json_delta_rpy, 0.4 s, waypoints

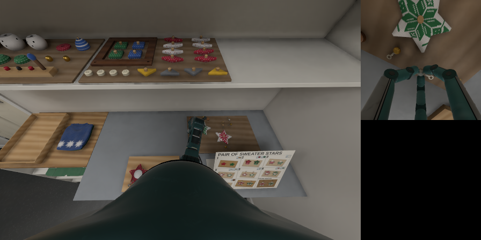R 555 -97 50, 0 0 -100, -100 -4 0, 13, tips 0 -15 152, 13 7 152, -12 7 152. Base. Camera 102 0 878, 56 0 -83, 1 -100 0

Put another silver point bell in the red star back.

{"arm": {"position": {"x": -24.5, "y": 39.1, "z": 23.0}, "rotation": {"roll": 0.0, "pitch": -0.1, "yaw": 5.6}, "grip": 0.00, "thumb": {"thumb_x": 0.0, "thumb_y": 4.5, "thumb_z": -2.0}, "index": {"index_x": -6.5, "index_y": -4.5, "index_z": -3.5}, "middle": {"middle_x": 6.4, "middle_y": -4.0, "middle_z": -3.0}}, "base": {"forward": 0.1, "left": 0.0, "turn_left": 0.0}}
